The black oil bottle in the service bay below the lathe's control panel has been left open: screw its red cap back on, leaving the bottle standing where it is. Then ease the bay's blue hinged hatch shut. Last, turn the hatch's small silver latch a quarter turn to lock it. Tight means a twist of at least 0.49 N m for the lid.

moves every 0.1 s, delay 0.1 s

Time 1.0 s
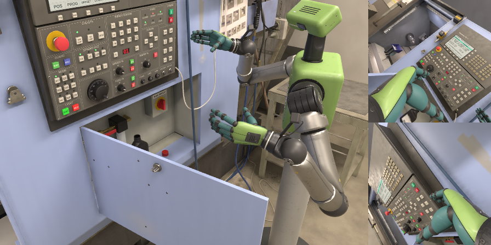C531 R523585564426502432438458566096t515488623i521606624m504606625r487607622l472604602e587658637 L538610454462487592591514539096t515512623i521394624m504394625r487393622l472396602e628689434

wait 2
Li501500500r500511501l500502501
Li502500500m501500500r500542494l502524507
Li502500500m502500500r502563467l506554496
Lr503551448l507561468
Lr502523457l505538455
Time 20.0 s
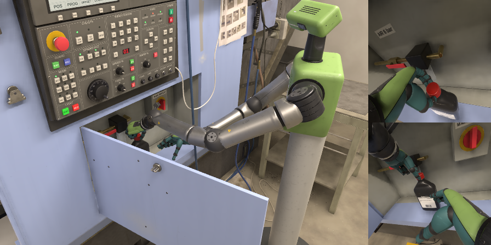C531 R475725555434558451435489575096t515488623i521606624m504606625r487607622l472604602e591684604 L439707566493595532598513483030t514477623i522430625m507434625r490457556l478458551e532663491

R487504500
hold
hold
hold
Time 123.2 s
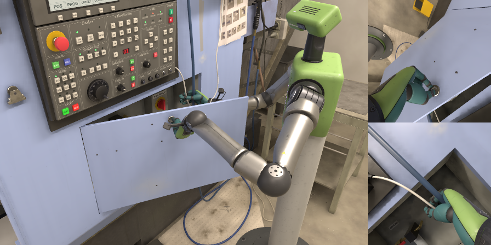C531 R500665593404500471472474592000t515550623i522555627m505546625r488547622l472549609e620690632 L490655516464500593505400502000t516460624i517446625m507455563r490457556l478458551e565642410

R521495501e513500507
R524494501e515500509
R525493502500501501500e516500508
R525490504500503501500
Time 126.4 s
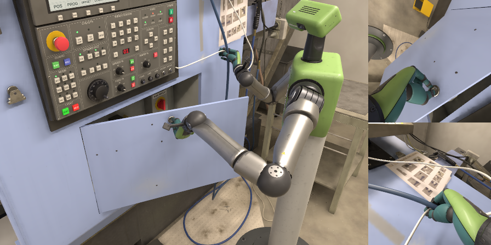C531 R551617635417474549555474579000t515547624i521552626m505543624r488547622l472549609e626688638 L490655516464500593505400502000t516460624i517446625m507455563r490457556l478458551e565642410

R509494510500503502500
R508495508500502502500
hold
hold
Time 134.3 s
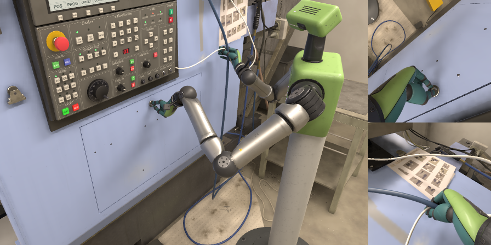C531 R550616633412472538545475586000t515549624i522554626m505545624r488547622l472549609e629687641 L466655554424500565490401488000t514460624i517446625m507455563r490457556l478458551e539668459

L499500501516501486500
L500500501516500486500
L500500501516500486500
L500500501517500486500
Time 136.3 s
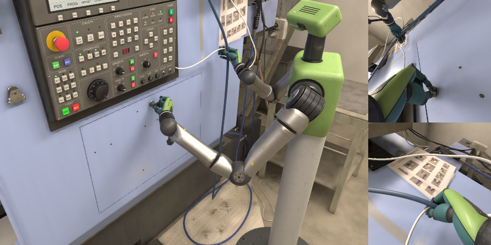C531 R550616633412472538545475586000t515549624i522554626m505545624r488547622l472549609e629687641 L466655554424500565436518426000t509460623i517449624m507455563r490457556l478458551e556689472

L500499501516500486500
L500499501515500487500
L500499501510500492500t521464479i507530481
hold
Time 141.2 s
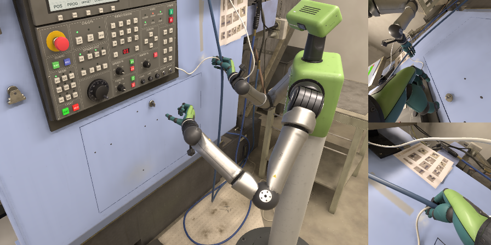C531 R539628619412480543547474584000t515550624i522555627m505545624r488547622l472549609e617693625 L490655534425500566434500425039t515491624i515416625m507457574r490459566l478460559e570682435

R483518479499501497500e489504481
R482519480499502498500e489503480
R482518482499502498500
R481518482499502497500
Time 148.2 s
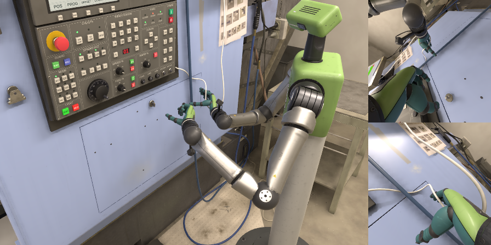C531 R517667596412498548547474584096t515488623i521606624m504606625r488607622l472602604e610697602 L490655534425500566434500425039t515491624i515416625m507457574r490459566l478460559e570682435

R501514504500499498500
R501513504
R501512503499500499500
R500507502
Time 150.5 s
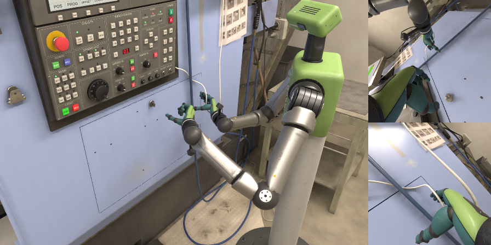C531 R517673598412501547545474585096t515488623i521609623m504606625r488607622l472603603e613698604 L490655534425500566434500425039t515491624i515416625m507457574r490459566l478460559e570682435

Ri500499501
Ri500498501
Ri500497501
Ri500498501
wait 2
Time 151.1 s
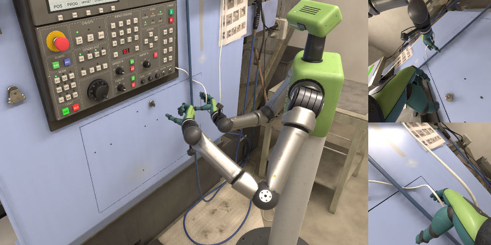C531 R517673598412501547545474585096t515488623i521606624m504606625r488607622l472603603e613698604 L490655534425500566434500425039t515491624i515416625m507457574r490459566l478460559e570682435

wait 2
Ri500499500
hold
R501500500
R505500500
R509500501
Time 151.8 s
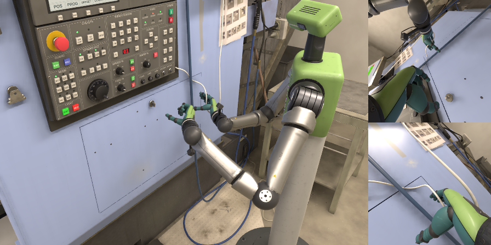C531 R518673598412501547545474585096t515488623i521605624m504606625r488607622l472603603e613698604 L490655534425500566434500425039t515491624i515416625m507457574r490459566l478460559e570682435

R510499501500501500500
R511499500
R511499499i500501500
R510500499500502500500
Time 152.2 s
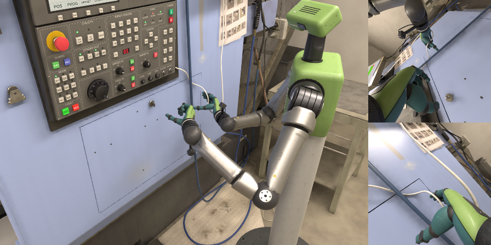C531 R522672598412501548546474585096t515488623i521605624m504606625r488607622l472603603e616700605 L490655534425499566434500425039t515491624i515416625m507457574r490459566l478460559e570682435

R510499498
R510499497
R511499497499501500500
R510500497e508504494
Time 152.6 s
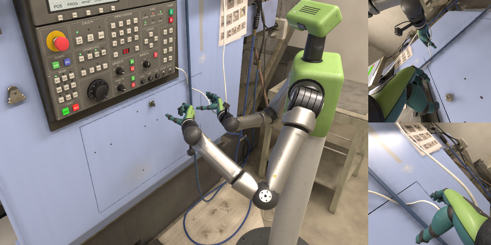C531 R527672597413502549547474584096t515488623i521606624m504606625r488607622l472603603e619701604 L490655534425499566434500425039t515491624i515416625m507457574r490459566l478460559e570682435

R510499496500501500500e510505490
R510499496500501500500e510505490
R510500495500501499500
R510500495500501499500
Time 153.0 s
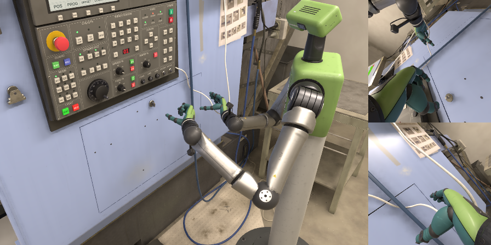C531 R531672595414504550548474584096t515488623i521606624m504606625r488607622l472603603e623703601 L490655534425499566434500425039t515491624i515416625m507457574r490459566l478460559e570682435

R510500495499501500500
R508500496499501500500
R505500498
hold
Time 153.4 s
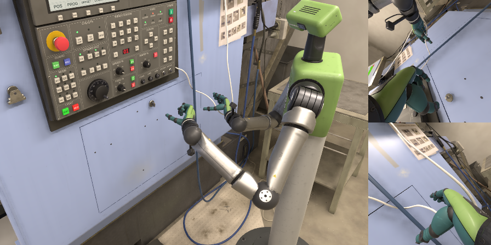C531 R535672594414506551548474584096t515488623i521606624m504606625r488607622l472603603e625703600 L490655534425499566434500425039t515491624i515416625m507457574r490459566l478460559e570682435

R500500500
hold
hold
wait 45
R498496499501496502500
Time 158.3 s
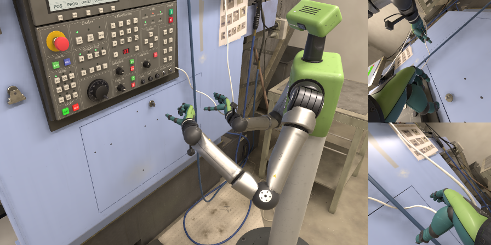C531 R535672594414506551548474584096t515488623i521606624m504606625r488607622l472603603e625703600 L490655534425500566434500425039t515491624i515416625m507457574r490459566l478460559e570682435

R497492498501492503500
R496490498501489504500
R496490498502488504500
R495490498502489504500
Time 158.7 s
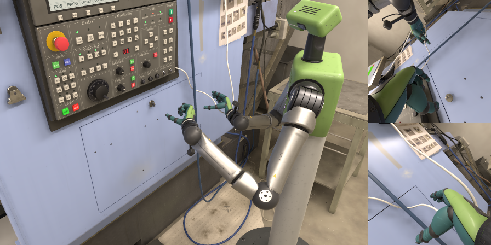C531 R533668592408501540538475589096t515488623i521606624m504606625r488607622l472603603e626703606 L490655534425499566434500425039t515491624i515416625m507457574r490459566l478460559e570682435

R496490498501489504500
R496491497501489503500
R497491497501488503500e502495520
R498491496501488503500
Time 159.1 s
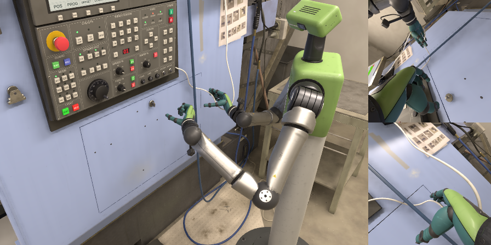C531 R531664591403496524524474594096t515488623i521606624m504606625r488607622l472603603e628701613 L490655534425499566434500425039t515491624i515416625m507457574r490459566l478460559e570682435

R499492496501489503500
R500493495500489503500
R500493495500488502500
R500492495500488502500
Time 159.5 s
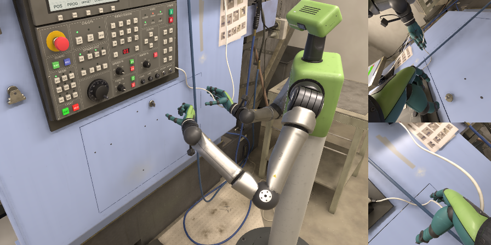C531 R531660588401492507509475596096t515488623i521606624m504607625r488607622l472603603e630699620 L490655534425499566434500425039t515491624i515416625m507457574r490459566l478460559e570682435

R499492495500488502500m501499500
R499493495500488502500
R499493495500488503500e502491519
R499493495500488503500e501490519
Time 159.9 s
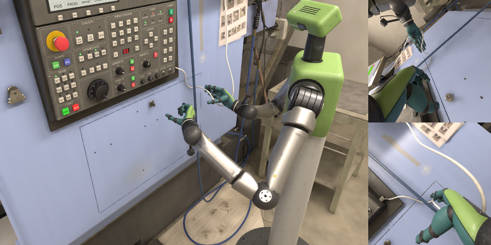C531 R531657585401489490493475596096t515488623i521606624m504606625r488607622l472603603e631697627 L490655534425499566434500425039t515491624i515416625m507457574r490459566l478460559e570682435

R499493495500490502500e501491516
R500496497500494501500
hold
hold
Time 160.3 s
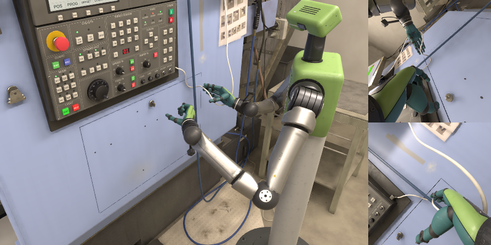C531 R531654583403486478482474595096t515488623i521606624m504606625r488607622l472603603e632694632 L490655534425500566434500425039t515491624i515416625m507457574r490459566l478460559e570682435

hold
hold
hold
hold
hold
hold
hold
Rm499500500
hold
hold
hold
Rm501500500
hold
hold
hold
hold
hold
Rm500500501
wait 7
Rm501499499
hold
hold
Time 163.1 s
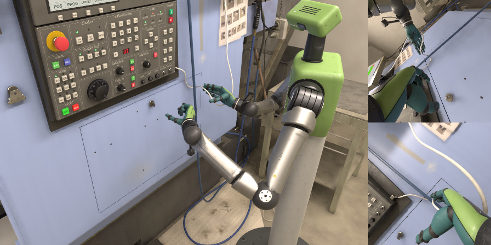C531 R531654583403486478482474595096t515488623i521606624m504606625r488607622l472603603e632694632 L490655534425500566434500425039t515491624i515416625m507457574r490459566l478460559e570682435

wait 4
Rm500501501
hold
Rm499500501
hold
hold
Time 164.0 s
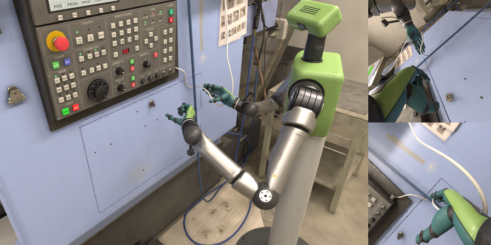C531 R531654583403486478482474595096t515488623i521606624m504607626r488607622l472603603e632694632 L490655534425500566434500425039t515491624i515416625m507457574r490459566l478460559e570682435

hold
hold
hold
Rm501500500
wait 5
Rm500500499
hold
R500502497505499500500
R501505494511498499500m500499500
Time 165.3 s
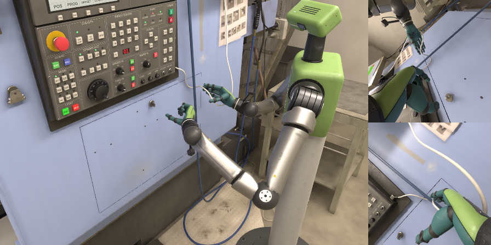C531 R531655583403487478482472594096t515488623i521606624m504607625r488607622l472603603e632694632 L490655534425500566434500425039t515491624i515416625m507457574r490459566l478460559e570682435

R503507493515497499500
R503508492517497499500m500499501
R503509491518497500500
R503509490518497500500
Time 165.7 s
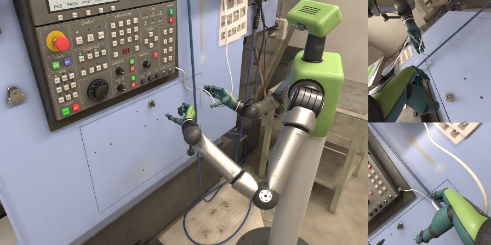C531 R532658580404493473479453586096t515488623i521606624m504606625r488607622l472603603e633692636 L490655534425500566434500425039t515491624i515416625m507457574r490459566l478460559e570682435

R503508491518497499500e500490514
R503508491518497499500m501500500e499489515
R504509492519496500500
R504511492518496501500
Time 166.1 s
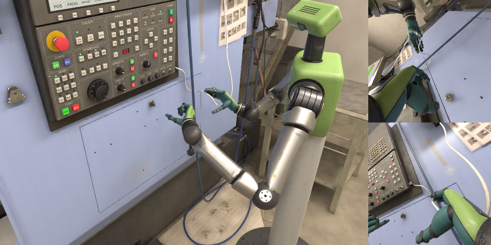C531 R534663575405503467475430566096t515488623i521606624m504606625r488607622l472603603e634687643 L490655534425500566434500425039t515491624i515416625m507457574r490459566l478460559e570682435

R504512493518495502500
R505512494518495502500m501501500
R505513494518494501500
R505512494517494501500
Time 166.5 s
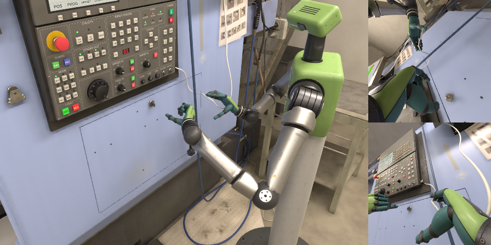C531 R536668572408510463473414544096t515488623i521606624m504606625r488607622l472603603e636683648 L490655534425499566434500425039t515491624i515416625m507457574r490459566l478460559e570682435

R505512494517494502500
R505512494518495502500
R504513494518495502500
R505513495517494502500e498486512
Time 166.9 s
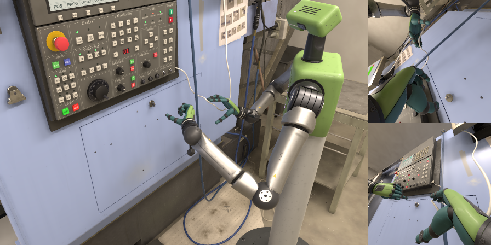C531 R538674569410518460473405518096t515488623i521606624m504607625r488607622l472603603e637678652 L490655534425500566434500425039t515491624i515416625m507457574r490459566l478460559e570682435

R506512496517493503500
R506512497517493504500m500500501
R507513498516492504500
R507513498516492504500m500499500
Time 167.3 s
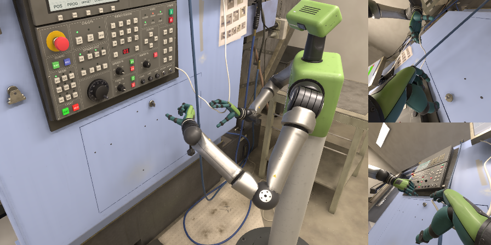C531 R541679567413523456479403491096t515488623i521606624m504608626r488607622l472603603e636672658 L490655534425500566434500425039t515491624i515416625m507457574r490459566l478460559e570682435

R507513498516492504500
R507512498516492504500
R507513499516492503500
R507513498516492504500
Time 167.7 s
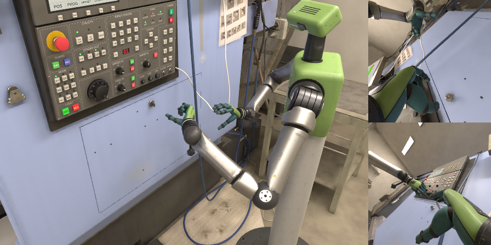C531 R544685567417529453487407465096t515488623i521606624m504606625r487608621l472603603e635666662 L490655534425500566434500425039t515491624i515416625m507457574r490459566l478460559e570682435

R506512498515493504500
R506510499513494503500
R504506500508496502500
R501502500
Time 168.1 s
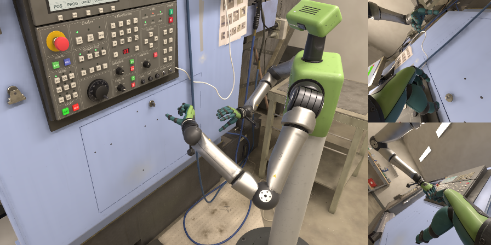C531 R547690566419534452495415448096t515488623i521606624m504606625r488607622l472603603e634662664 L490655534425500566434500425039t515491624i515416625m507457574r490459566l478460559e570682435

hold
hold
hold
hold
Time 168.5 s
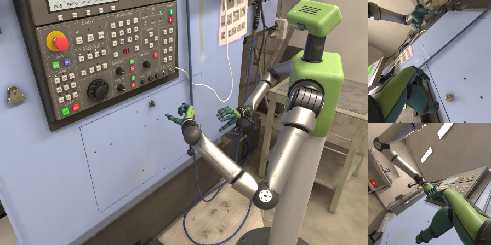C531 R547690566419534452495415448096t515488623i521606624m504606625r488607622l472603603e634662664 L490655534425500566434500425039t515491624i515416625m507457574r490459566l478460559e570682435

hold
hold
hold
hold
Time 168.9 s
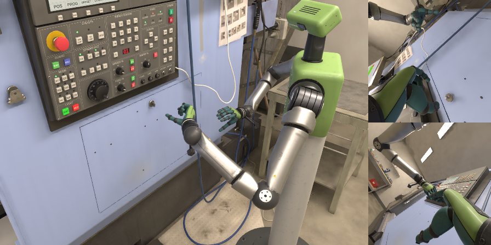C531 R547690566419534452495415448096t515488623i521606624m504606625r488607622l472603603e634662664 L490655534425500566434500425039t515491624i515416625m507457574r490459566l478460559e570682435

hold
hold
hold
hold
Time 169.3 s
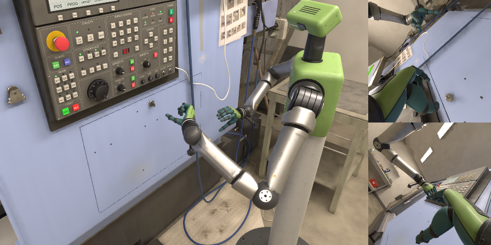C531 R547690566419534452495415448096t515488623i521606624m504606625r488607622l472603603e634662664 L490655534425500566434500425039t515491624i515416625m507457574r490459566l478460559e570682435

hold
hold
hold
hold
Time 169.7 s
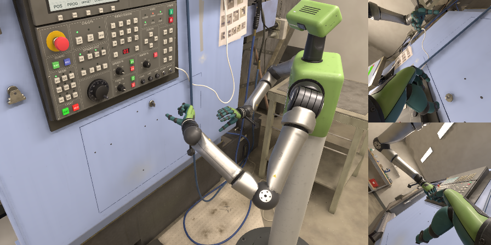C531 R547690566419534452495415448096t515488623i521606624m504606625r488607622l472603603e634662664 L490655534425500566434500425039t515491624i515416625m507457574r490459566l478460559e570682435

hold
hold
hold
hold
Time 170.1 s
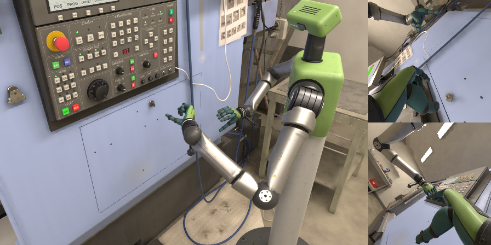C531 R547690566419534452495415448096t515488623i521606624m504606625r488607622l472603603e634662664 L490655534425500566434500425039t515491624i515416625m507457574r490459566l478460559e570682435

hold
hold
hold
hold
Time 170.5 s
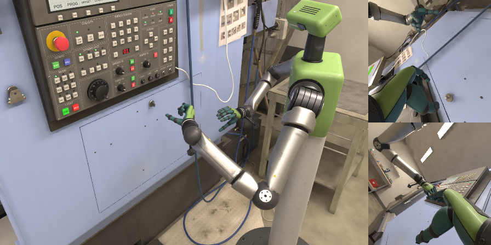C531 R547690566419534452495415448096t515488623i521606624m504606625r488607622l472603603e634662664 L490655534425500566434500425039t515491624i515416625m507457574r490459566l478460559e570682435

hold
hold
hold
hold
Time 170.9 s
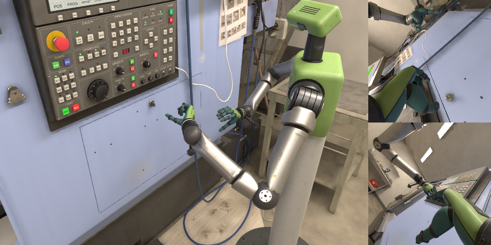C531 R547690566419534452495415448096t515488623i521606624m504606625r488607622l472603603e634662664 L490655534425500566434500425039t515491624i515416625m507457574r490459566l478460559e570682435

hold
hold
hold
hold
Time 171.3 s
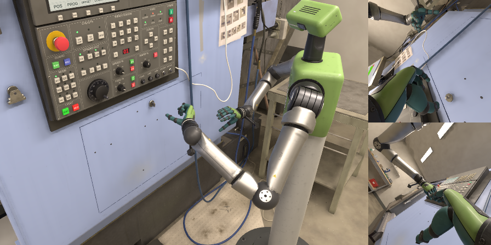C531 R547690566419534452495415448096t515488623i521606624m504606625r488607622l472603603e634662664 L490655534425500566434500425039t515491624i515416625m507457574r490459566l478460559e570682435

hold
hold
hold
hold
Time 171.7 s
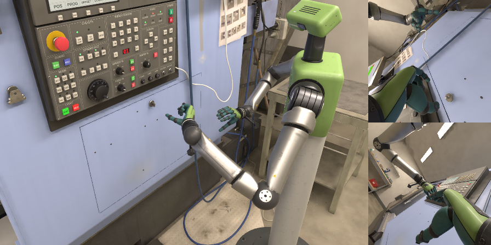C531 R547690566419534452495415448096t515488623i521606624m504606625r488607622l472603603e634662664 L490655534425500566434500425039t515491624i515416625m507457574r490459566l478460559e570682435

hold
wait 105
R502498502498502499500t500506502i500498501m500498500r500498500l500498501
R504495505495505499500t500513502i500493502m500493500r500492500l500494503
R506493508491508498500t500517501i500488501m500488500r500488500l500490505 L500500500
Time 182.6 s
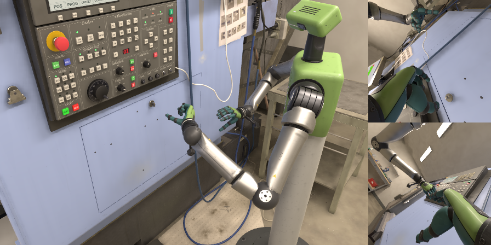C531 R547689567418533453493413451095t515493624i521603625m504604625r488604622l472599605e636662664 L490655534425499566434500425039t515491624i515416625m507457574r490459566l478460559e570682435

R507491510489511497500i500490500m500488500r500488500l500489504
R508490511488512497500t500510500i500493499m500488500r500488500l500488502
R509490511487512497500t500511500i500492499m500488500r500488500l500489501
R508490511487512498500t500507500i500489500m500488500r500488500l500495500
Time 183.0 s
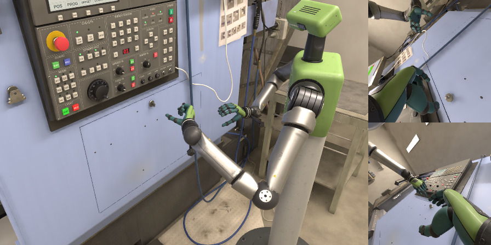C531 R550684572412530462481406470064t515510625i521590625m504588625r488588622l473583609e644666663 L490655534425499566434500425039t515491624i515416625m507457574r490459566l478460559e570682435

R508490511487512498500t500505500i500489500m500489500r500490500l500496500
R508490511487512497500t500503500i500495500m500495500r500495500
R508490512487513497500i500495500m500497500r500497500
R508490511488513497500i500498500
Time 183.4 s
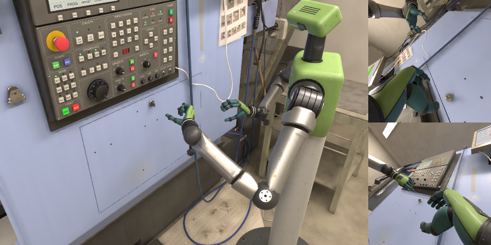C531 R554680578408527473474404493049t515515624i521580625m504578625r488579622l473580609e651669661 L490655534425499566434500425039t515491624i515416625m507457574r490459566l478460559e570682435

R508489511487513497500t500512498i500493499m500495499
R507489511487512497500t500502500i500498500m500499500
R507489511487512498500t500499500
R507489511487513498500
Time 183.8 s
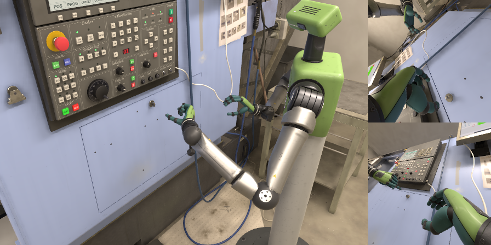C531 R557675583405527485470406517041t515519624i521576625m504576625r488578622l473580609e655673658 L490655534425499566434500425039t515491624i515416625m507457574r490459566l478460559e570682435

R507489511487513497500i500501500
R505491512487512498500e501510492
R502492513487512500500
R499493513486512501500
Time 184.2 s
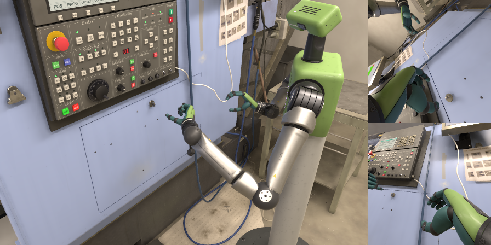C531 R559671589404528497473413541044t515517624i521577625m504577625r488578622l473580609e656678654 L490655534425500566434500425039t515491624i515416625m507457574r490459566l478460559e570682435

R498494513486511502500
R497494514486511502500
R497494514487511502500
R496494513487512503500
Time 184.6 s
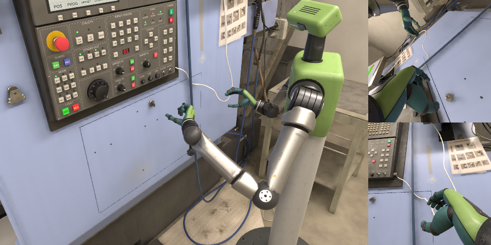C531 R558668596404526507484423561044t515517624i521577625m504577625r488578622l473580609e655684648 L490655534425500566434500425039t515491624i515416625m507457574r490459566l478460559e570682435

R496494514486512503500
R496495514486511502500e490513485
R496494514486511502500e488512485
R496493513487511502500e488513483
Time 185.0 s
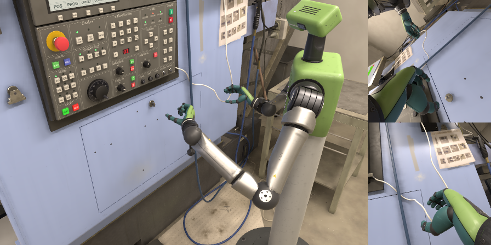C531 R556666602405525517498437578044t515517624i521577625m504577625r488578622l473580609e651689642 L490655534425500566434500425039t515491624i515416625m507457574r490459566l478460559e570682435

R497494513487511502500e489513482
R497496511489509502500e490510485
R498497508492507502500e492507489
R499498504
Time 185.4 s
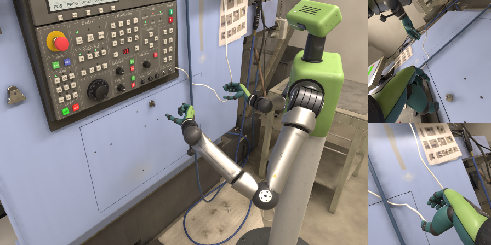C531 R555664607407526526511451587044t515517624i521577625m504577625r488578622l473580609e647694636 L490655534425500566434500425039t515491624i515416625m507457574r490459566l478460559e570682435

hold
hold
R493502502
R485504504
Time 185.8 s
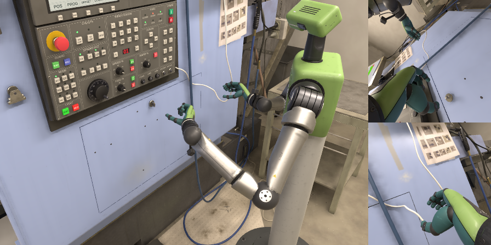C531 R555664607407526527511452587044t515517624i521577625m504577625r488578622l473580609e647694635 L490655534425500566434500425039t515491624i515416625m507457574r490459566l478460559e570682435

R481505505
R480505505
R481505505
R484505504e490498501
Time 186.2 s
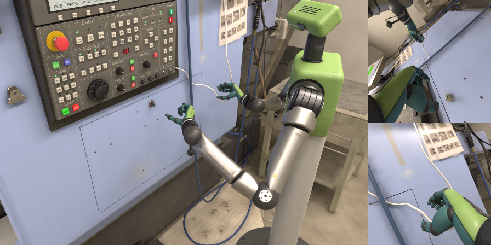C531 R545666610407525527512451587044t515517624i521577625m504577625r488578622l473580609e642694635 L490655534425500566434500425039t515491624i515416625m507457574r490459566l478460559e570682435

R491503503
hold
R500500500
hold
Rt500503500i500497500m500497500r500497500l500497500
